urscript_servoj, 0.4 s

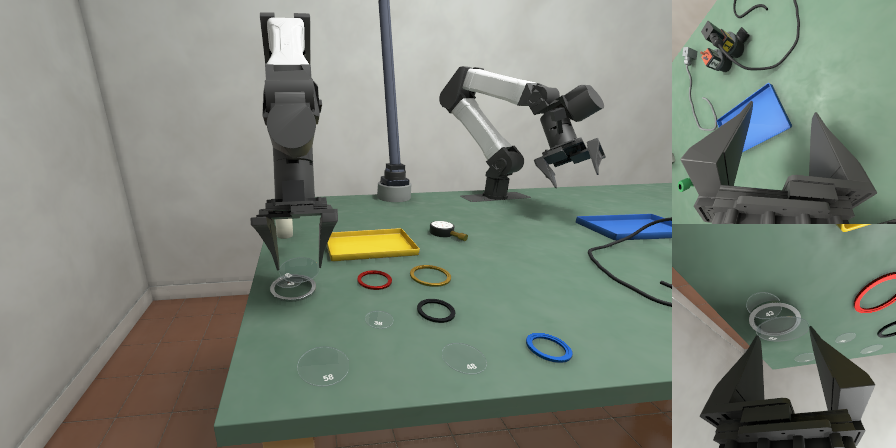R joints -3 17 104 37 91 2, 449 -323 43, 38 -3 -92, 9 100 0, 62. L joints -24 -47 152 37 70 109, 304 304 113, 66 -7 -74, -62 -61 -50, 75. Camera 909 -349 276, -92 17 -35, 19 98 -1
servoj([-0.0570, 0.2897, 1.8129, 0.6464, 1.5837, 0.0342]) # right
rq_move(45) # right
servoj([-0.4219, -0.8271, 2.6579, 0.6495, 1.2300, 1.8941]) # left
rq_move(0) # left

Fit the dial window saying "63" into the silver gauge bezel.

servoj([-0.0653, 0.3095, 1.7961, 0.6462, 1.5826, 0.0332]) # right
rq_move(49) # right
